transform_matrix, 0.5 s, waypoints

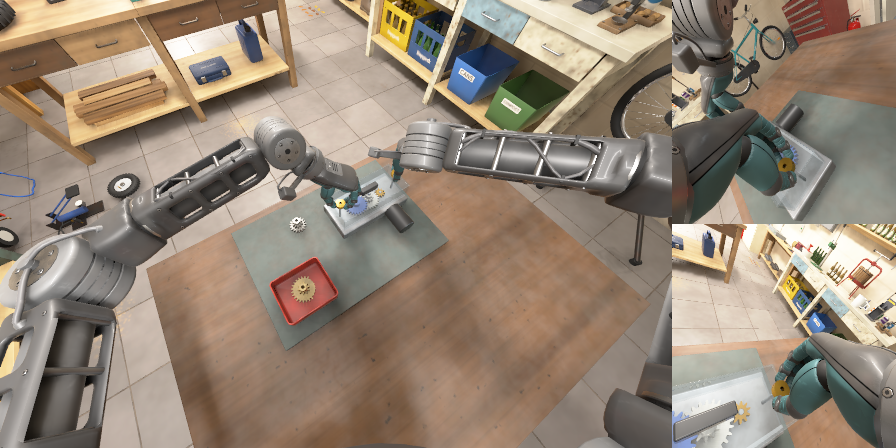R 587 -220 111, 0 1 -100, 92 -40 0, 16, tips 14 31 124, 23 63 125, 7 62 125, -11 43 56. L 514 -58 112, 0 0 -100, 0 100 0, 16, tips 16 -31 124, 24 -61 125, 6 -63 125, -10 -44 56. Base. Head -8 64. Camera 222 -8 596, 44 -6 -90, -13 -99 0
right matrix: 0.401 0.916 0.004 0.587 0.916 -0.401 0.014 -0.220 0.015 -0.002 -1.000 0.111; gripper: 0.016; thumb: 0.014 0.031 0.124; index: 0.023 0.063 0.125; middle: 0.007 0.062 0.125; ring: -0.011 0.043 0.056
left matrix: -1.000 -0.001 -0.002 0.514 -0.001 1.000 -0.003 -0.058 0.002 -0.003 -1.000 0.112; gripper: 0.016; thumb: 0.016 -0.031 0.124; index: 0.024 -0.061 0.125; middle: 0.006 -0.063 0.125; ring: -0.010 -0.044 0.056
base: 0.000 0.000 0.000
head: -0.135 1.112

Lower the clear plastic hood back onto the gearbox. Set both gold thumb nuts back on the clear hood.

right matrix: 0.984 0.178 0.002 0.587 0.178 -0.984 0.006 -0.218 0.003 -0.006 -1.000 0.109; gripper: 0.002; thumb: 0.016 0.035 0.123; index: 0.023 0.061 0.125; middle: 0.007 0.061 0.125; ring: -0.010 0.043 0.057
left matrix: -0.555 0.832 -0.006 0.513 0.832 0.555 -0.002 -0.058 0.002 -0.006 -1.000 0.112; gripper: 0.000; thumb: 0.015 -0.036 0.123; index: 0.024 -0.057 0.125; middle: 0.005 -0.060 0.124
